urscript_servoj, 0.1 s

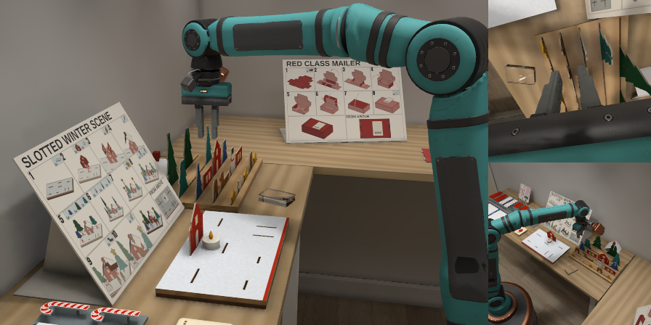R joints 13 8 88 0 85 63, 721 -147 188, 0 0 -100, 97 25 0, 22. Base. Camera 104 933 548, 41 -85 -33, -90 -43 0
servoj([0.2211, 0.1331, 1.5348, 0.0038, 1.4753, 1.0986])
rq_move(204)
set_base([0.000, 0.000, 0.0000])

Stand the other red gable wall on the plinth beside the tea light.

servoj([0.2989, 0.2032, 1.4483, -0.0011, 1.4890, 1.0216])
set_base([0.000, 0.000, -0.0001])
